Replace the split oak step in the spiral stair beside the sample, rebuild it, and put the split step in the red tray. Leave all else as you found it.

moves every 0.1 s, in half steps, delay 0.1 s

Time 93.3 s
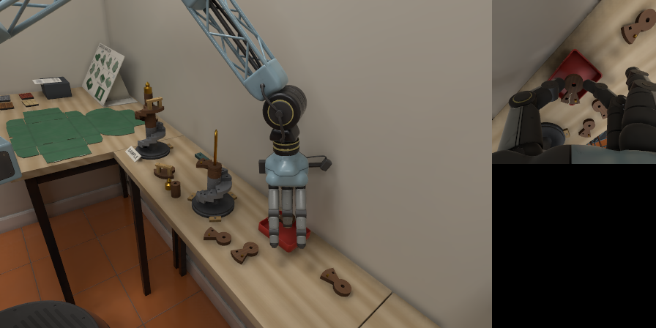C529 R539617404517598493487495401032t500471676i530599675m500526678r470599675e443473433

R503534496
R502530499
R500520500
R500512500
hold
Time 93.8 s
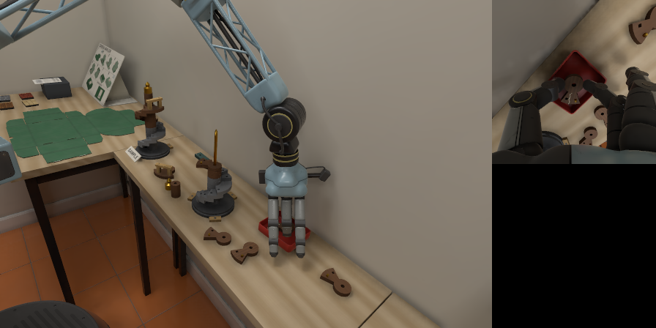C529 R540624404517598493487495401032t500471676i530599675m500526678r470599675e446477432

R500502500
hold
hold
R498498501t500506498m500490497
Rt500502499m500497499
R500498500t500499500m500501500
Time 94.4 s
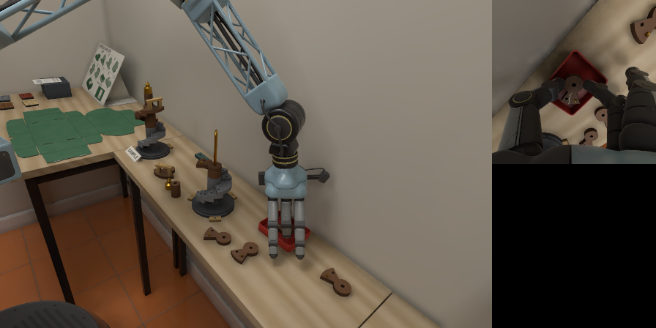C529 R539625404517598493487495401032t500471676i530599675m500527678r470599675e446478432

hold
R499498498t500499500m500501500
R499494498t500499500
R500486500t500497500m500503500
R500476500t500496500m500503500
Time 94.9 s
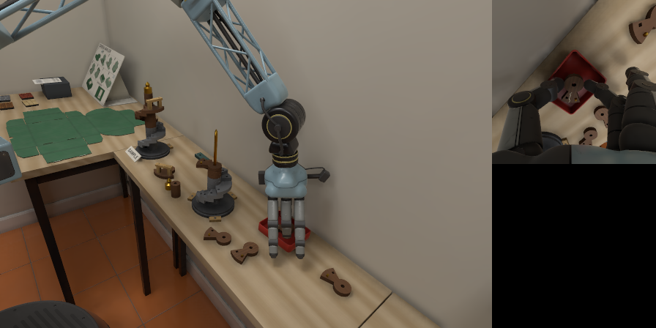C529 R539624403517598493487495401036t500469676i530599675m500529678r470599675e446477432

R500468500t500497500i500505497r500505497
R499462498i500514491r500514491
R500466491501502502500i500515491r500515491
R498476480500504504500i500515490r500515490
R499482460498506505500i500513490r500513490
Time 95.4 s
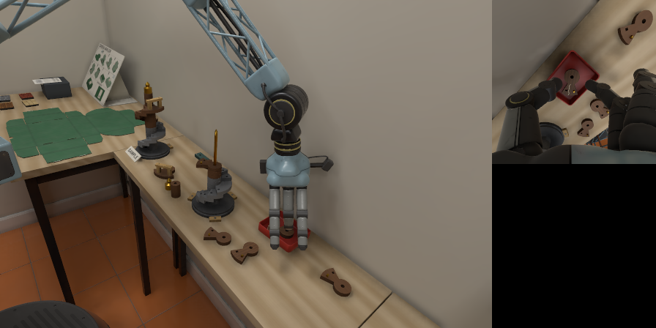C529 R539616402516598493486495401042t500466676i530613667m500532678r470613667e443473432

R498486442499508507500
R497490436500508509500
R499498444499508507500i500504496r500505496
R498500467i500504496
R499500489499502503500i500504496r500503497
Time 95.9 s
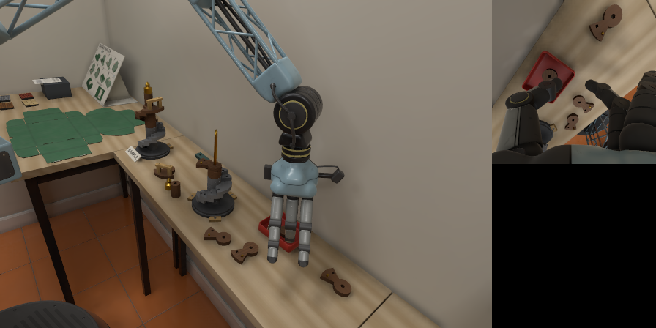C529 R539613388510599491480493402042t500466676i530621660m500532678r470623659e446473426

hold
hold
hold
hold
Rt500497501m500503500
Rt500483505m500517504
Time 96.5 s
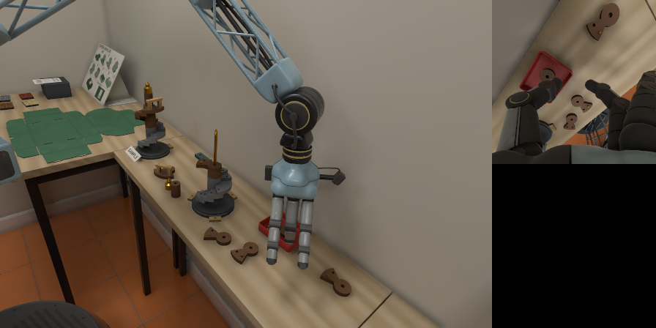C529 R539613388509599491480493402042t500466676i530621660m500532678r470625657e447473426

Rt500462505m500538504
Rt500449500m500549500
Rt500458497m500543496
hold
Rt500485496
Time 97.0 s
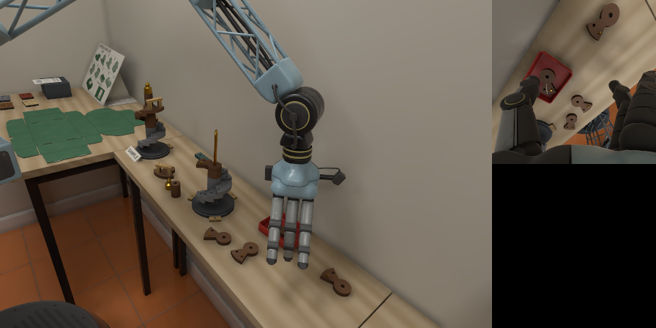C529 R539613388509599491480493402144t500417679i530621660m500584680r470625657e447473426

Rt500491497
Rt500495498
R504500495t500502499i500504496m500497499
R511500487t500507500m500493500
R516500480501502502500t500510500m500491500
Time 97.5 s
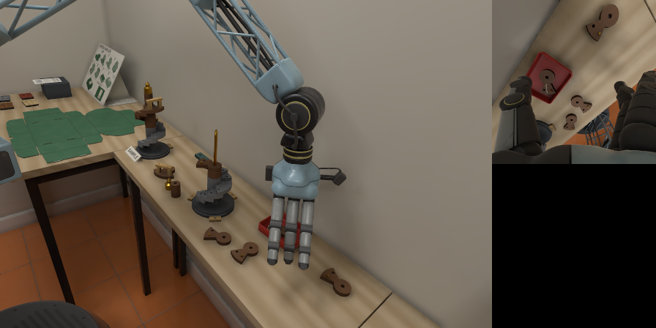C529 R539613387509599491480493402152t500409676i530621660m500588678r470625657e447473426

R518502479501504502500t500510499i500504496m500490499
R518502479501504502500t500509499m500490499
R519502481t500508499m500490499
R518504479500504500500t500507500m500490500
R517506481498504501500t500507500m500489500
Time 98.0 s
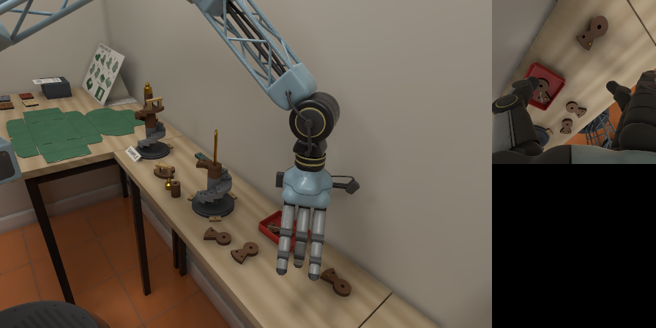C529 R544614381507599491477493403126t500423676i530620661m500572678r470625657e451477422

R518506483499504503500t500507500m500489500
R518504483t500507499m500488500
R517506481501504502500t500508499m500488500
R516506484t500508500m500488501
R516506484500504500500t500508500m500488498
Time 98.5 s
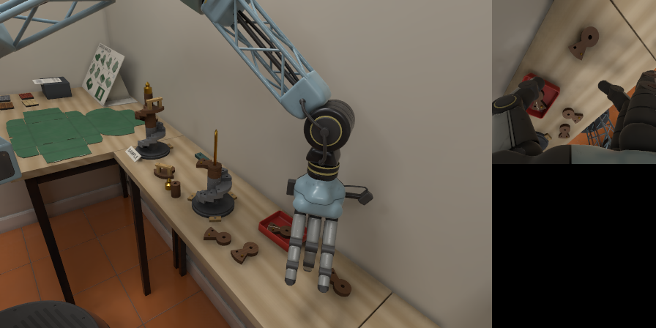C529 R549616377505599491474493404098t500433676i530620661m500555678r470625657e456482420

R515506482500504500500t500509500m500488493
R515508482501504502500t500509500m500488488
R517508486t500510500m500490485
R516508487500504500500t500510500m500496492
R513508486500504500500t500510497m500497494
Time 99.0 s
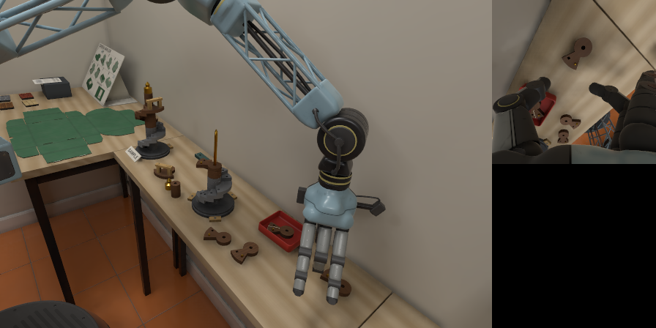C529 R553618372504600491471493405068t500445676i530620661m500536664r470625657e460486416

R513508486501504502500t500510491m500499497
R516508487t500511487
R516506487500504500500t500510486m500501500
R514508488498504501500t500507497i500504497m500497499r500498502
R514508488499504503500t500498502i500505496m500500499r500501500
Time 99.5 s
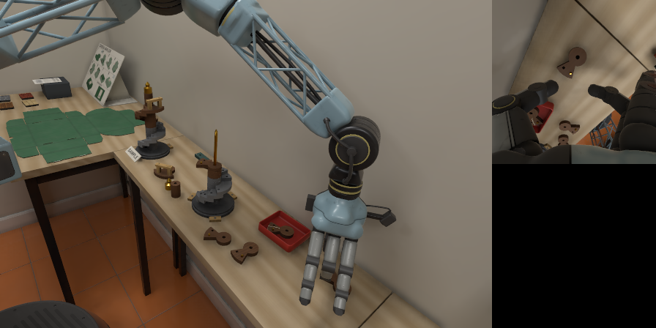C529 R557620369502600491467492406050t500462662i530620661m500535661r470625657e463491413

R513508491t500499499m500500499
R512506489500504500500t500501497m500500499r500500499
R510508490500504500500t500501499i500499500m500496499r500498502
R511508492501504502500t500501498i500501499m500500501r500500499
R511506492t500500498i500503497m500501501r500504496
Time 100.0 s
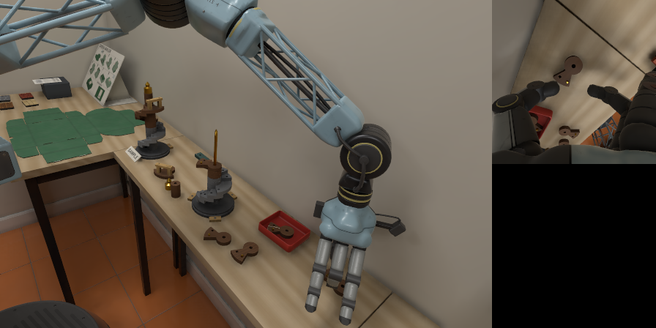C529 R560622366500600491464492407046t500463661i530621660m500532659r470622660e466496411

R511506492500502500500r500504497
R510506492500504500500t500500498r500505496
R510506492501504502500m500501500r500503497
R510504492501504502500
R510504492
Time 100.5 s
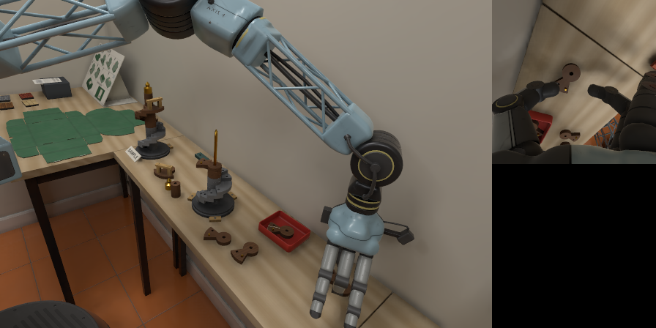C529 R563624364498600492462492408048t500463658i530622659m500534660r470624658e469501408

R509504495500504500500r500503497
R507504496501504502500
R508502498501504502500
R506502499
R506500499500504500500
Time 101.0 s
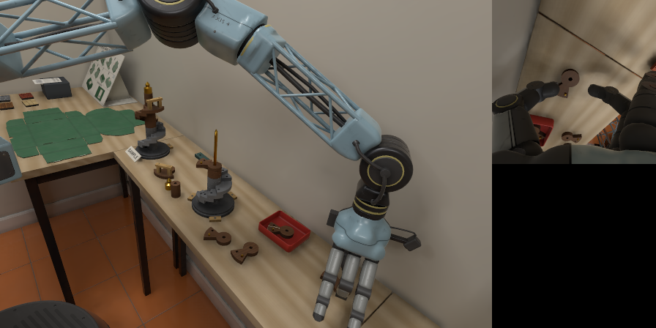C529 R566625363497600492458492409048t500463658i530622659m500534660r470622659e471504405

hold
hold
hold
hold
R502500504
R503502505
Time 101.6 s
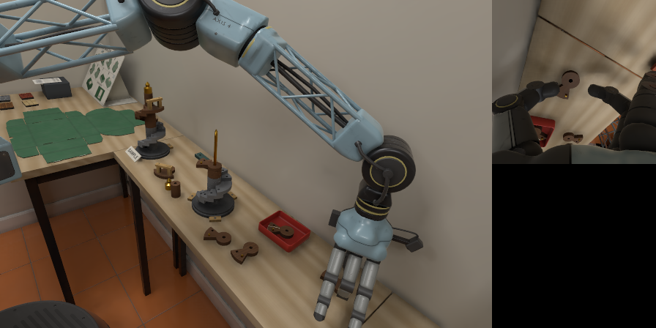C529 R566625363497600492457492410048t500463658i530622659m500534660r470623659e471505405

R503508505
R501516502
R500524500
R500528500t500501500i500503498m500498500r500502498
R500522500500500500500t500505499m500495500
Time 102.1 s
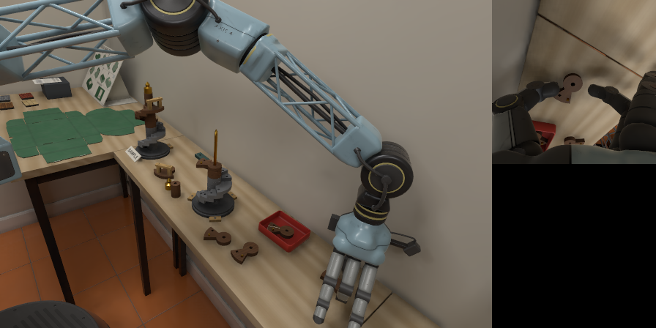C529 R567629363496600492457491410048t500463658i530622659m500534660r470623659e472508405

R500512500e502512504
Rt500504500m500495500e502508504
Rt500504500m500495500
Rt500505500m500495500
Rt500505500m500495500
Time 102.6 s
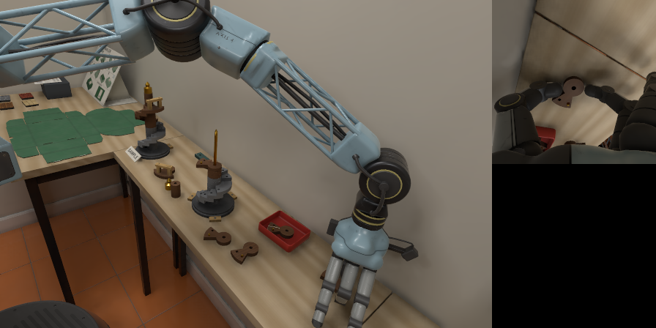C529 R567632363496600492457491410036t500468658i530624657m500527660r470622660e473510405

R500500500m500495500
Rt500503500m500495500
Rt500499499m500498499
Rt500501499i500496504m500495498r500501499
Rt500501498i500494505r500499501
Rt500503499i500493506m500495498r500498502
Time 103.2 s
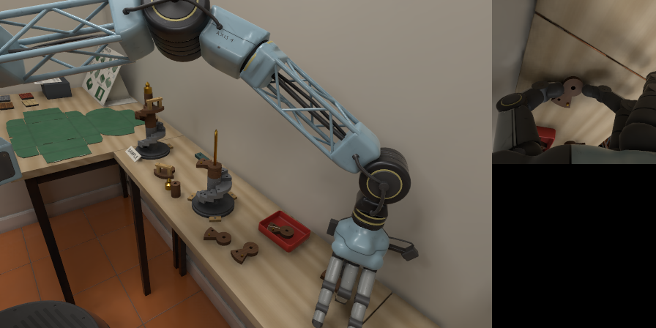C529 R567632363496600492457491410029t500471658i530623658m500524660r470621660e472510405

Rr500498502
Rt500504499i500494505m500494498r500497502
Ri500493505m500493498r500497503
R500494500t500505498m500492497r500497502
R500486500i500496503m500491496r500498501
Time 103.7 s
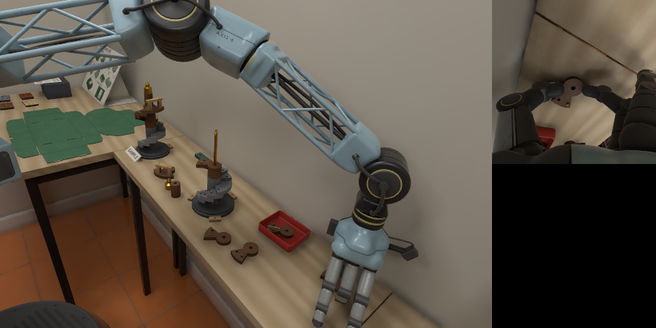C529 R567631363496600492457491410029t500471658i530613666m500523660r470615665e473510405

R498470501t500506498i500494503m500490496r500497502
R496456502500498500500t500507498i500494504r500493505
R486434512500488500500i500494503m500489495r500492505
R471418523501478502500t500508497i500492504m500488494r500493505
R451416540501472502500r500495503
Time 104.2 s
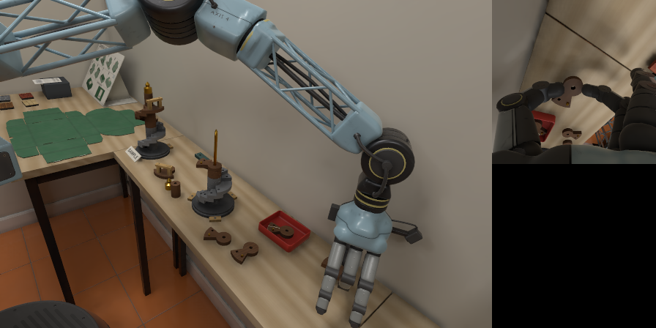C529 R565620365497600492463492408028t500472658i530605671m500523660r470607670e470503407

R439426551500470500500i500493504r500495503
R432436560498470501500i500494503r500498501
R427442563499472503500r500498501e435420547
R425446564499472503500e432424542
R425448564501470502500e428424535
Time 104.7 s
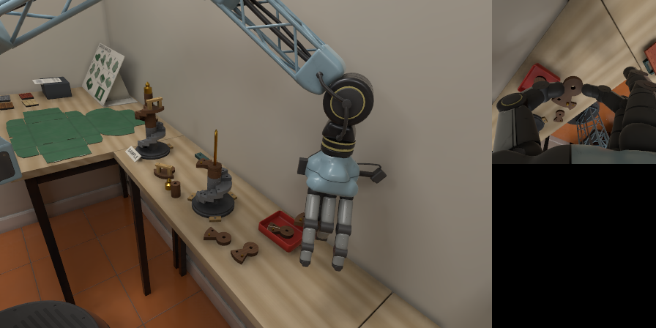C529 R548601379500600492489492401028t500472658i530596676m500523660r470603673e454478417

R425448564501470502500r500498501e426426527
R426448561499470503500
R425448564499470503500
R425448564501470502500r500498501
R425450564501472502500
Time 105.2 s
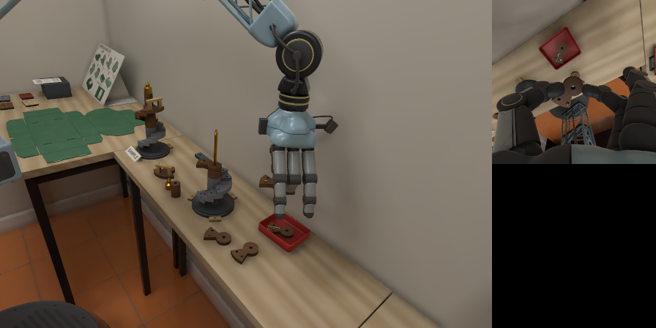C529 R528587396502600492517492402028t500472658i530595676m500523660r470601674e434458424

R425452564499472503500
R424452564499470503500
R424454564500470500500
R424456562500470500500
R424458564499470503500
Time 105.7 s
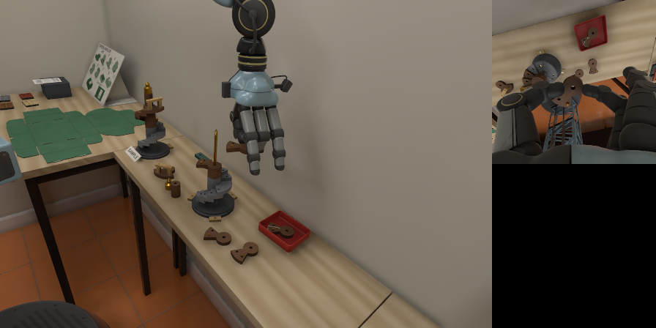C529 R508574414505600493543492410028t500472658i530595676m500523660r470600675e411441424

R425464564499472503500
R430474559501474502500
R449492544501480502500
R471508527501488502500
R489510513
